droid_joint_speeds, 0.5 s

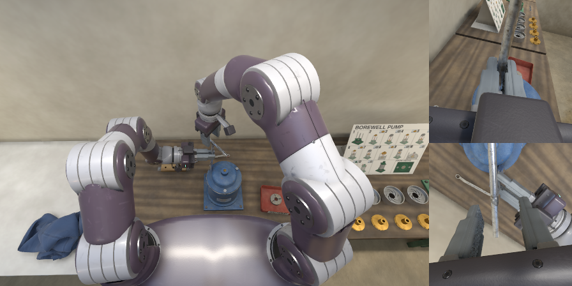R joints -28 22 26 88 0 45 -22, 428 7 459, 0 -1 -100, -77 64 0, 44. L joints 6 52 59 57 -92 -80 12, 432 6 330, 9 -98 -18, -100 -9 0, 10. Torso joints 977. Base. Camera 13 1 1060, 55 -1 -84, -1 -100 0

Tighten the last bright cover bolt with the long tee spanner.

[0.05, -0.02, 0.04, 0.04, 0.09, -0.09, 0.03, 0.53, 0.00, 0.00, 0.00, 0.00, 0.00, 0.00, 0.00, 0.91, 0.000, 0.000, 0.000, 0.000]
